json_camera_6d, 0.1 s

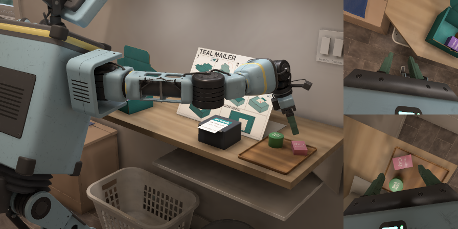R 420 36 1552, 35 87 33, -9 39 -92, 91. L -486 -199 2008, 22 75 62, 82 20 -54, 41. Base. Camera 738, -2 -92 -38
{"right": {"position": [0.420, 0.036, 1.552], "rotation": [0.931, -0.295, -0.216, -0.090, 0.387, -0.918], "gripper": 0.091}, "left": {"position": [-0.486, -0.199, 2.008], "rotation": [0.533, -0.625, 0.570, 0.817, 0.204, -0.540], "gripper": 0.041}, "base": [0.000, 0.000, 0.000]}

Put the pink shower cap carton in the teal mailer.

{"right": {"position": [0.441, 0.047, 1.551], "rotation": [0.927, -0.290, -0.237, -0.112, 0.391, -0.914], "gripper": 0.091}, "left": {"position": [-0.486, -0.199, 2.007], "rotation": [0.533, -0.624, 0.571, 0.817, 0.204, -0.540], "gripper": 0.041}, "base": [0.000, 0.000, 0.000]}
